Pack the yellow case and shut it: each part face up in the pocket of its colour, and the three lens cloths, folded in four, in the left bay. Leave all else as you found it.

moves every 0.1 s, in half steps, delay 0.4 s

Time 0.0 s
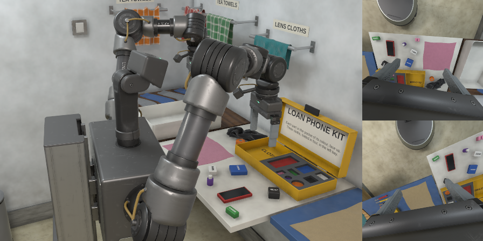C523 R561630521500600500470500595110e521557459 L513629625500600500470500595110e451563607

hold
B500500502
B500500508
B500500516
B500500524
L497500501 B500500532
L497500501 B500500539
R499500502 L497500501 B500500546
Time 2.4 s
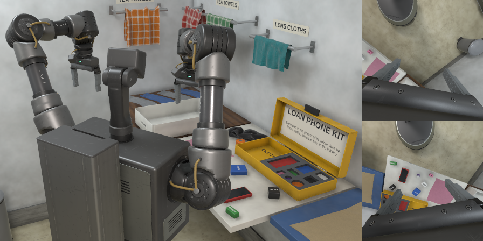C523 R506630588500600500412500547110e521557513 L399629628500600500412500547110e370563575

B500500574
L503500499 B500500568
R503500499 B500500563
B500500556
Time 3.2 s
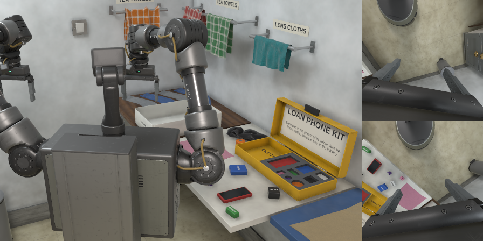C523 R458630601500600500400500506110e503557540 L344629592500600500400500506110e340563530

R504500500 L503500502 B500500521
L503500502 B500500513
R503500502 B500500506
B504500501
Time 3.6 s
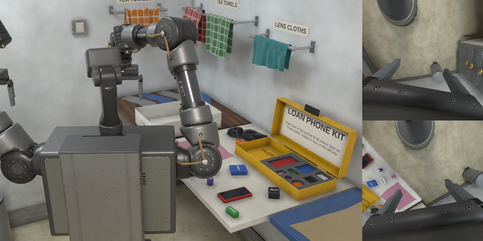C523 R444630601500600500400500493110e496557546 L332629578500600500400500493110e335563515

B512500500
B522500499
B530500499
B539500499
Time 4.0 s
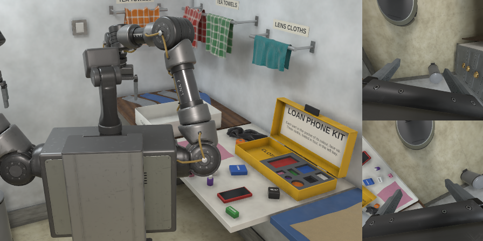C523 R441630600500600500401500490110e493557548 L329629574500600500400500490110e334563510

B547500500
B553500500
L501500503 B559500499
B563500499
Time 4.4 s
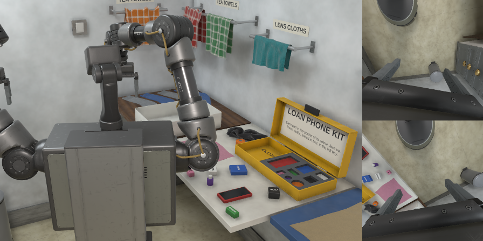C523 R440629610500600500400500490110e493557556 L328629584500600500400500490110e334563518

B567500499
B571500500
B573500500
B574500500
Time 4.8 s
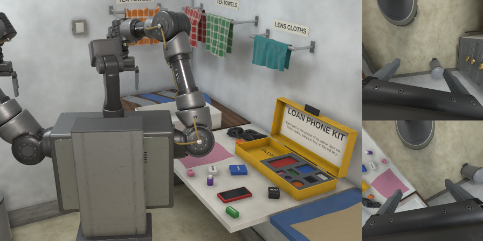C523 R438630633500600500400500490110e491557577 L326629607500600500400500490110e331563540

B572500499
B571500499
B569500499
B565500499
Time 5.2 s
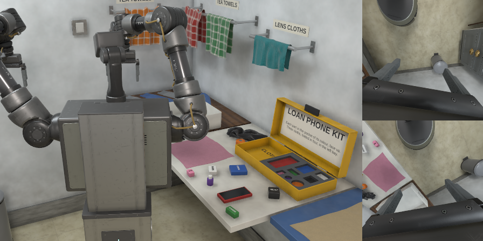C523 R435629663500600500400500490110e488557606 L324629637500600500400500490110e329563569

B560500499
B554500500
B546500500
B539500500
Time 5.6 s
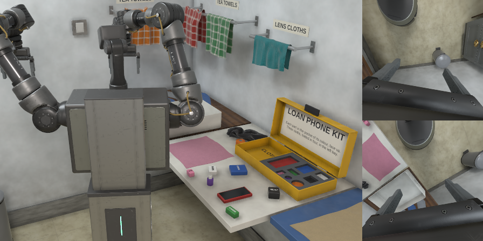C523 R433630692500600500400500491110e485557636 L321629666500600500400500491110e326563599

B531500500
B522500500
B513500500
B505500499
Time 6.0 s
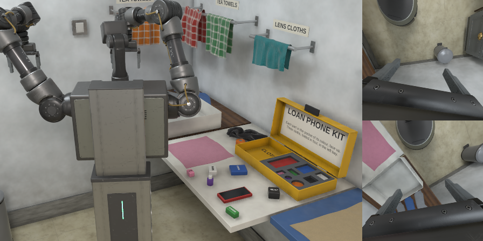C523 R431630714500600500400500491110e483557659 L319629689500600500400500491110e324563622

B501500494
B499500487
B499500477
L503500504 B500500468
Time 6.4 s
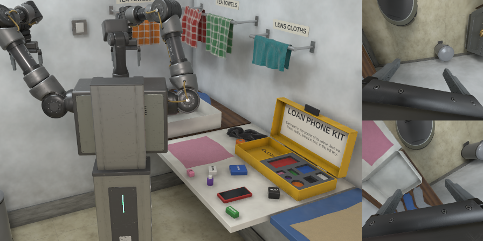C523 R430630722500600500400500491110e482557669 L318629697500600500400500491110e323563632

R503500502 L503500504 B501500460
B500500452
L503500502 B500500446
B500500439
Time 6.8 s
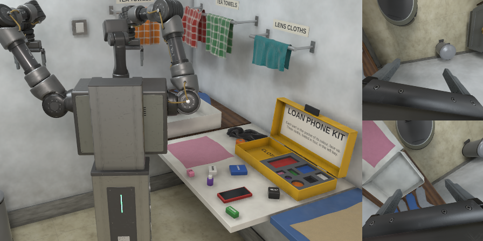C523 R435630722500600500400500495110e484557667 L322629701500600500400500495110e324563636

R503500499 B500500433
B500500427
L503498499 B500500424
L503498499 B500500419
